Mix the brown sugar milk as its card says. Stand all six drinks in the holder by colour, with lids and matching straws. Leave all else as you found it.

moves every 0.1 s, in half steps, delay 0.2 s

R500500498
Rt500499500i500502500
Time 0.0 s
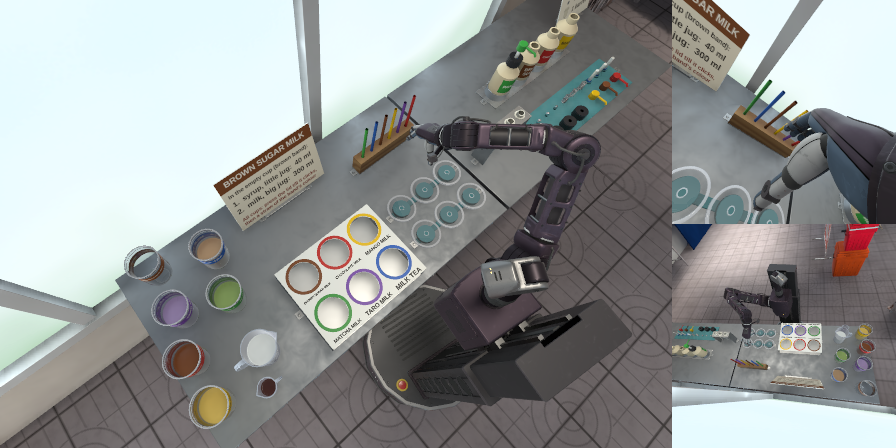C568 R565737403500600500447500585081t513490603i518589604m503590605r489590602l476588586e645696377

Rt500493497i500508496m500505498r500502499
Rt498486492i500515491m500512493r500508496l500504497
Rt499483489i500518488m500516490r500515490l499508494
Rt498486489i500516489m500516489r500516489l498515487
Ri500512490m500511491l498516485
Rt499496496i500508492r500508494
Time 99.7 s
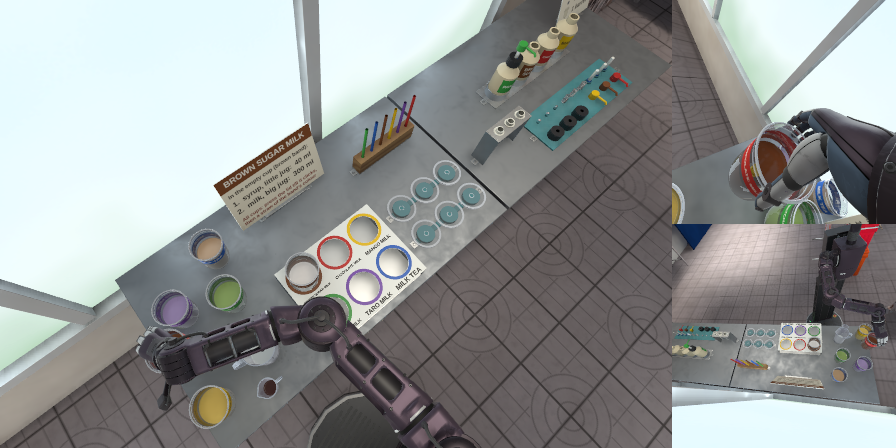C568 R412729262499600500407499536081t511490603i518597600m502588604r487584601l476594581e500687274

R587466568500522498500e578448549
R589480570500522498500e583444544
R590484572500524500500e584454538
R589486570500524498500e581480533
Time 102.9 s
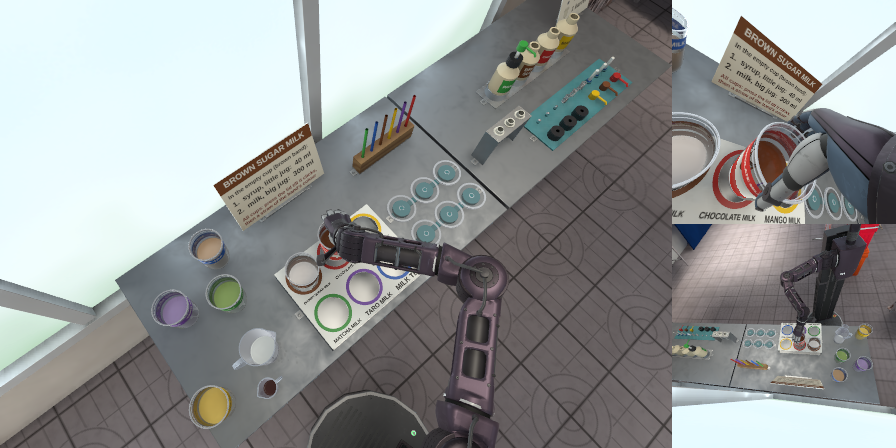C568 R503742338500600500464500593081t511490603i518597600m502588604r487584601l476595581e574683292

R499514496
R497534496
R498552498
R500558498
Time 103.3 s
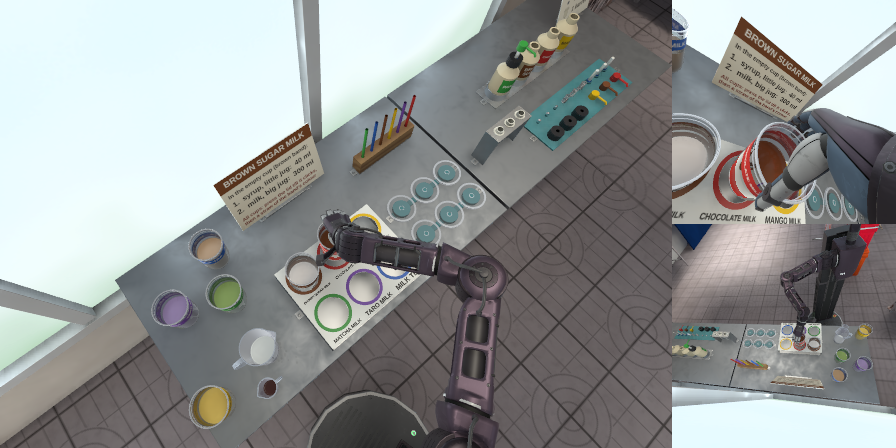C568 R503743338500600500464500593081t511490603i518597600m502588604r487584601l476595581e574683292

R502558498
R501554496e482514503
R499542496e484508503
R501528496
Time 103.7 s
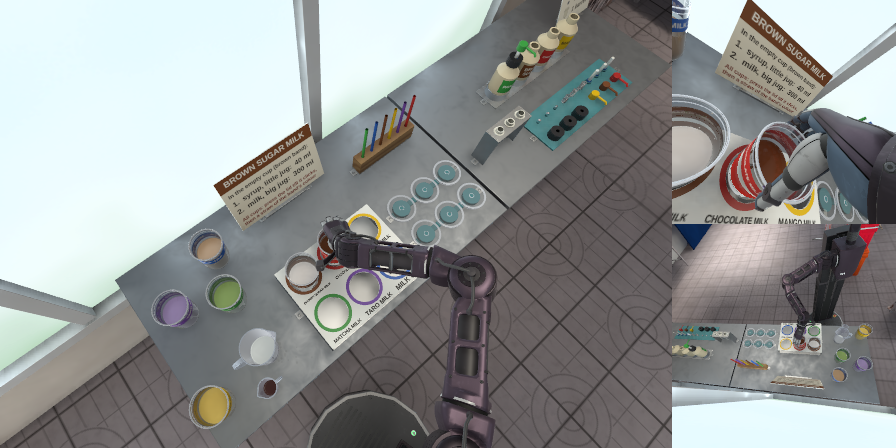C568 R503755338500600500464500593081t511490603i518597600m502588604r487584601l476595581e571686293

R499512496
hold
hold
hold
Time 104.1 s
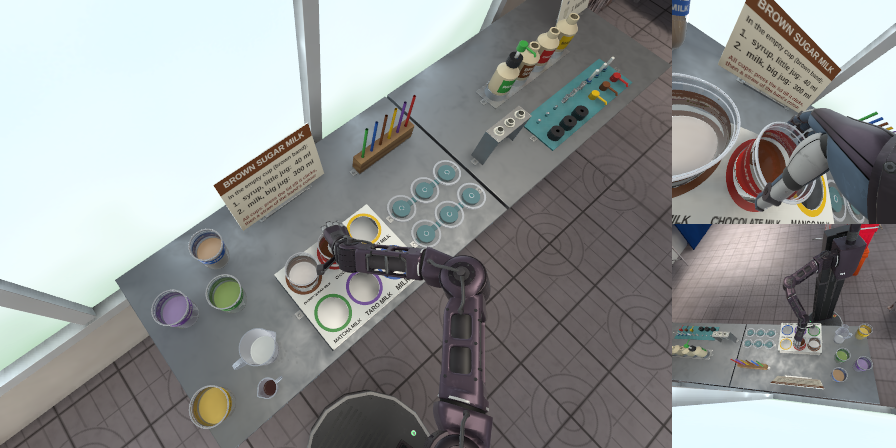C568 R503762337500600500464500593081t511490603i518597600m502588604r487584601l476595581e568688293

R500498498t499507502m500495501r500496501
Rt500501500m500500501r500500501l500501500
Rt500498499i500502499m500502500r500502500
R502492498t500496498i500505497m500504500r500504500l501502498
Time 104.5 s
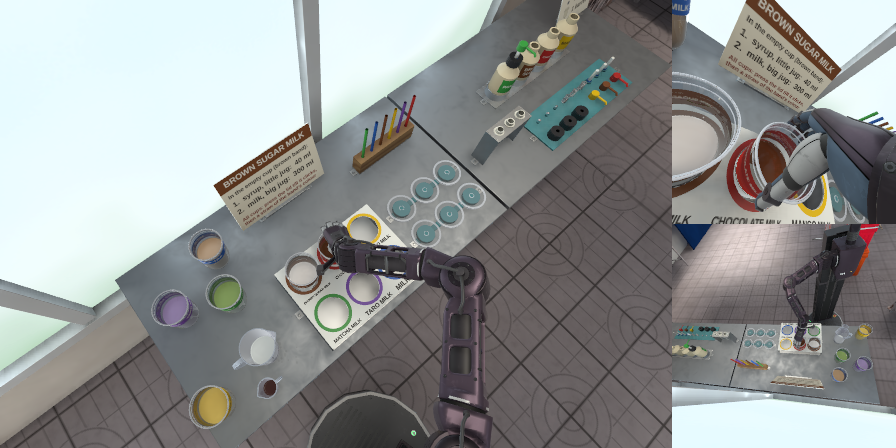C568 R503762338500600500464500593081t511489603i518597600m502588604r487584601l476595581e568688293

R500462498t499494496i500505496m501510495r501510497l501504497
R496432490t501494496i500501499r502513495l501502498
R475438462500492500500t502496498i500496503m501505497r502509496l501500500
R455464429500484498500t501498499i500496503l499500500
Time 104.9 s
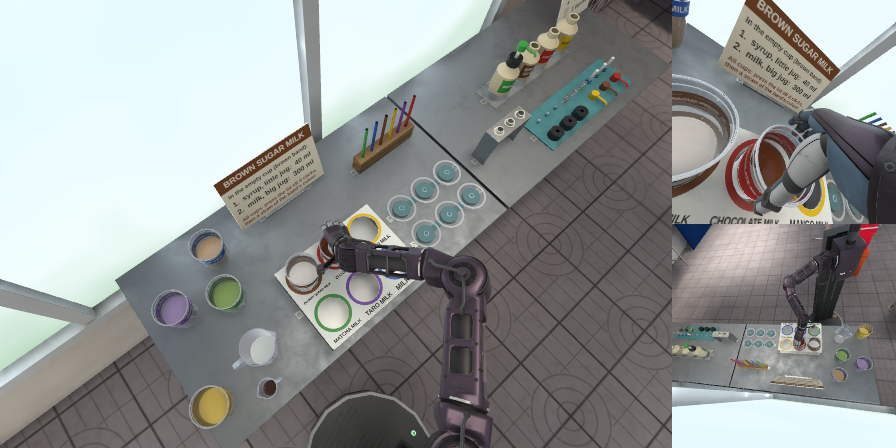C568 R503760338500600500464500593081t511486601i518601597m502593603r487590601l476597579e569687293

R437486407500478498500m501499501r501500500l499500500
R432496402500478500500l500499500e467494508
R432502402500478500500t501500500e459498507
R434500402500478500500e452504506
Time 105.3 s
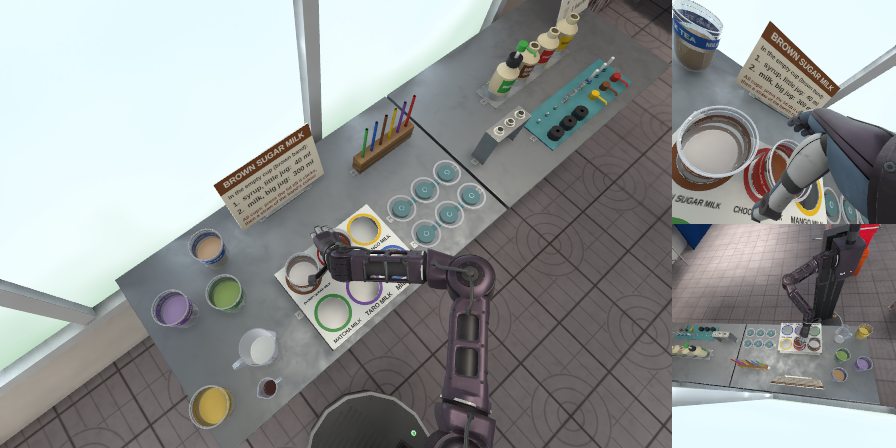C568 R495751326500600500456500590081t512482599i518597599m503599600r489599597l476596580e569685294

R434502400500476500500l499502498e446506505
R434502400498476500500e442504504
R432502402498476500500e433504501
R434502402500478500500
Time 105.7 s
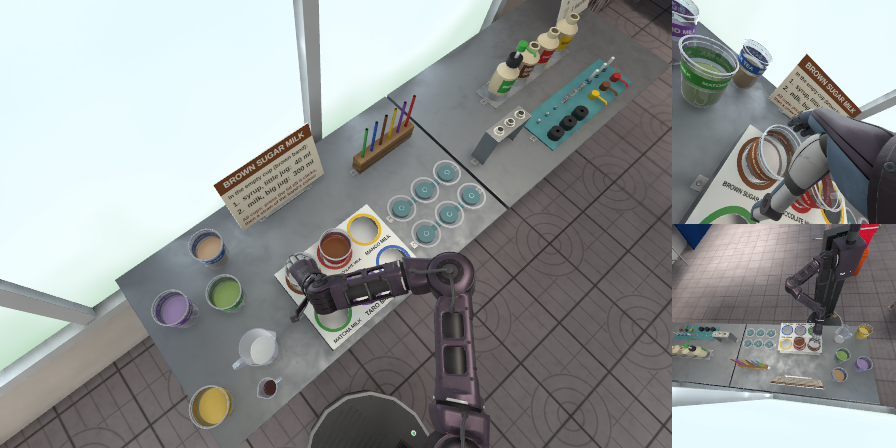C568 R482751307500600501442499582081t513482599i518597599m503598601r489598598l477593582e559685295

R434502402500478500500
R434502400500478500500
R434500400500476500500e416506484
R434500400500476500500e413504479
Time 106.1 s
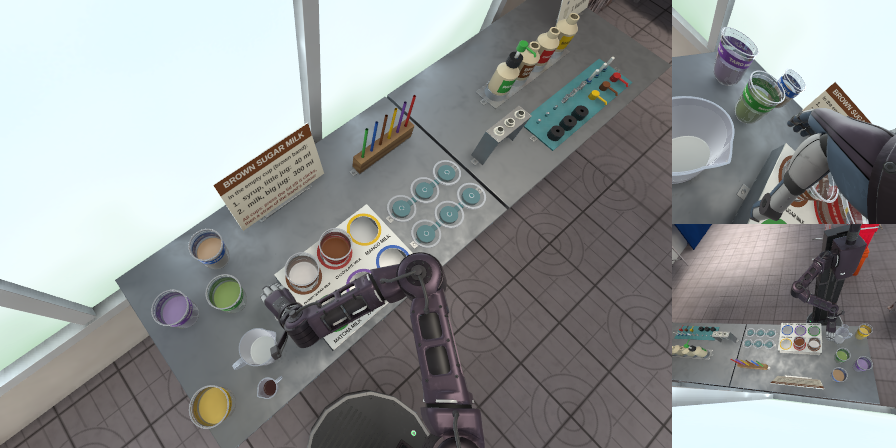C568 R468752287500600501430500571081t513482599i518597599m503598601r489598598l477593582e545687295

R432500402500478500500e414504474
R432502400498478500500e415510468
R434502402498478500500e416510462
R436502401500476500500e419510457
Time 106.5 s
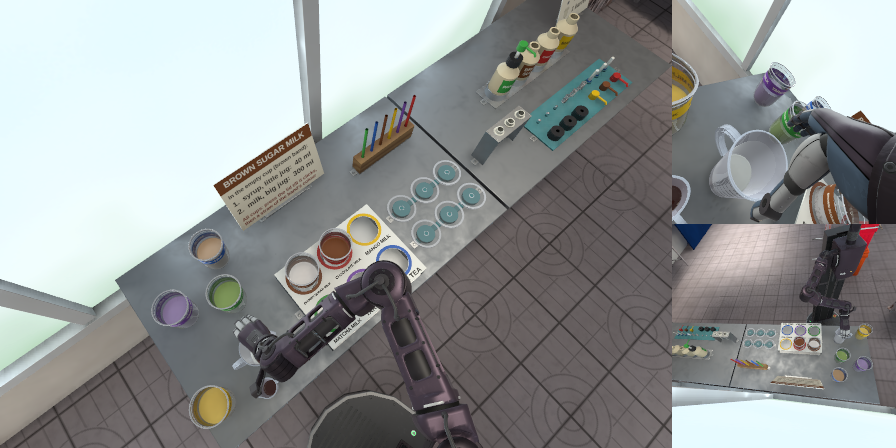C568 R455752267500600501419500559081t513482599i518597599m503598601r489598598l477593582e527688290

R434500402500476500500e420510451
R434500400500476502500e421508445
R434502400500478502500e425506440
R439502407500480500500
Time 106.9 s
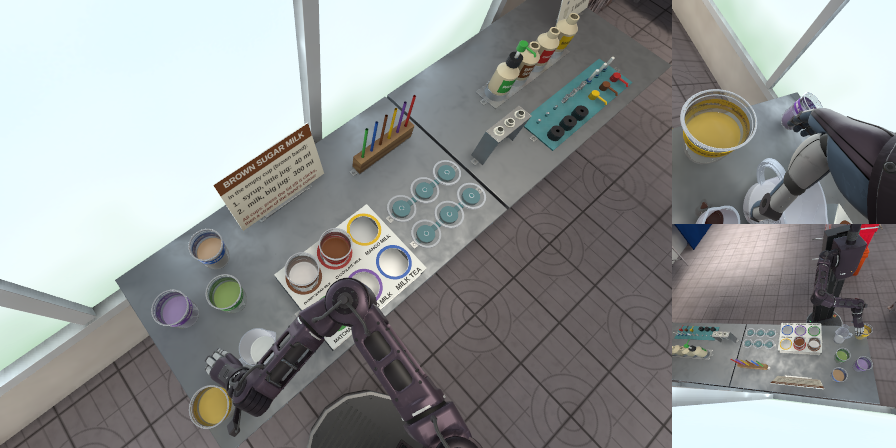C568 R441753248501600500411501545081t513482599i518597599m503598601r489598598l477593582e510690282

R461500438500486500500
R485498474
hold
hold
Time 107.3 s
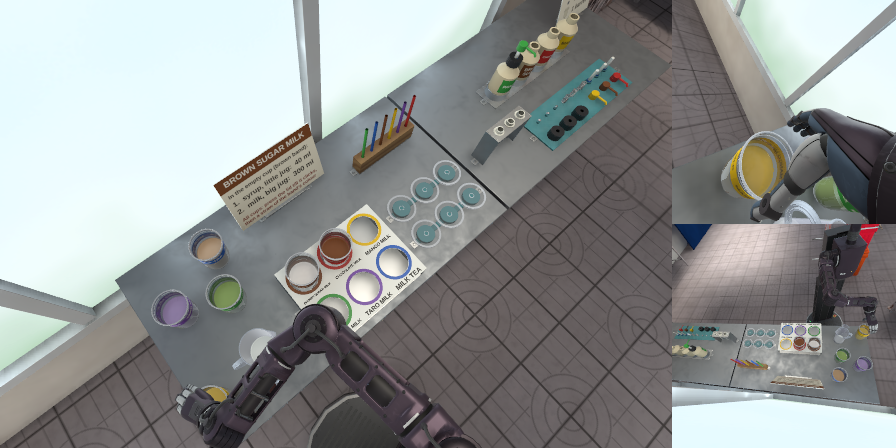C568 R430753231501600501406501533081t513482599i518597599m503598601r489598598l477593582e497692271

hold
hold
hold
R502502498
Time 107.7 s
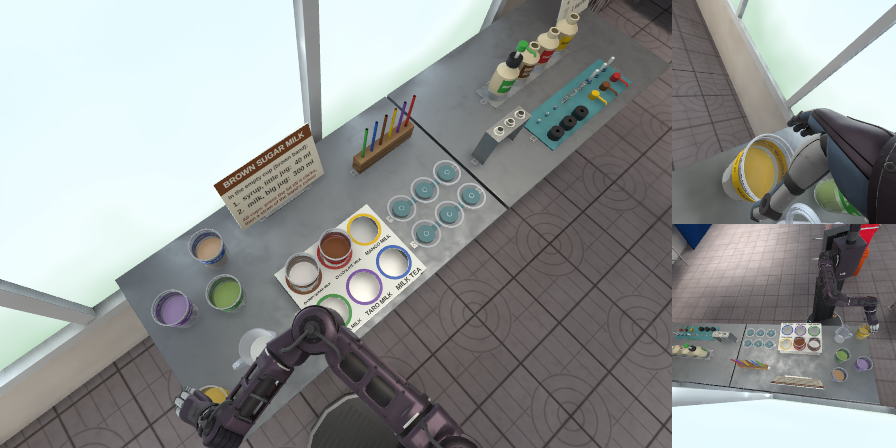C568 R429753231500600500405500533081t513482599i518597599m503598601r489598598l477593582e497692270

hold
hold
hold
R502524500
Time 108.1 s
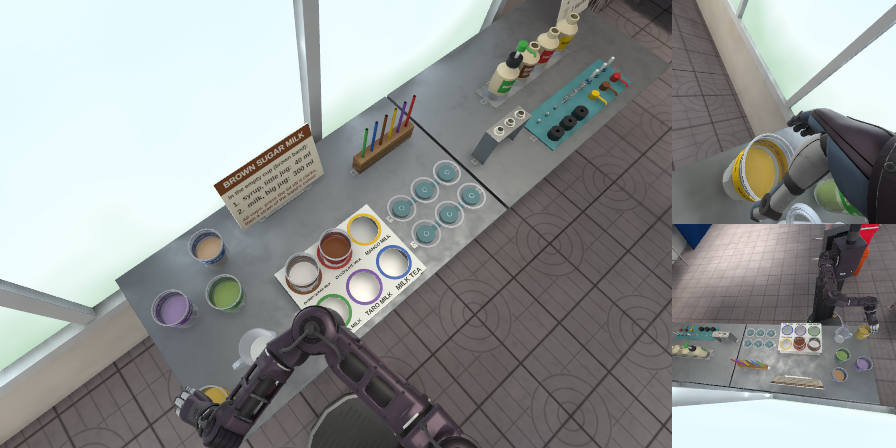C568 R429753231500600500405500533081t513482599i518597599m503598601r489598598l477593582e497692270

R502548502498500502500
R500554502
R500540500
R500520498
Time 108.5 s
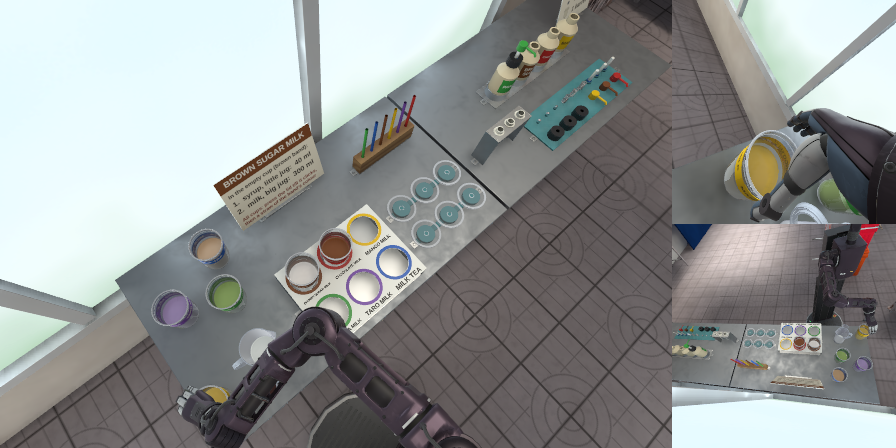C568 R430758231500600500405500533081t513482599i518597599m503598601r489598598l477593582e498695270

hold
R502500498
hold
hold
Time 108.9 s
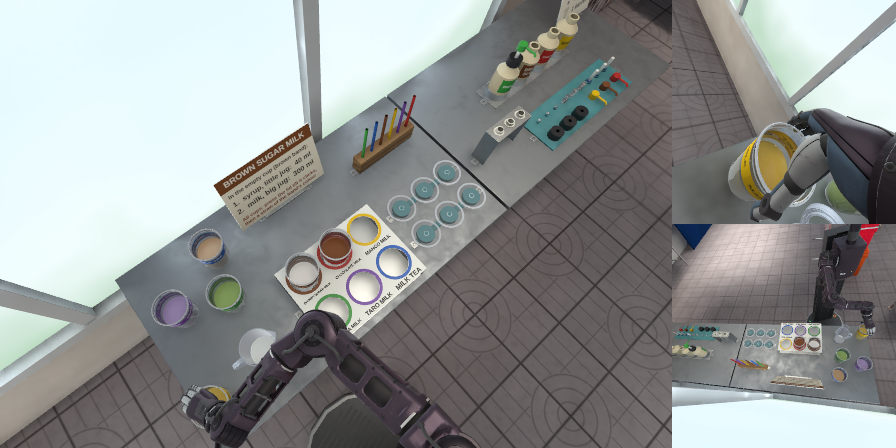C568 R429764231499600500405500533081t513482599i518597599m503598601r489598598l477593582e498699270

Rt496501501m500492503r500491503
Rt496509504m500491502r499491503
Rt498510504m499490502r498490503
Rt500510503m499491501r498490502
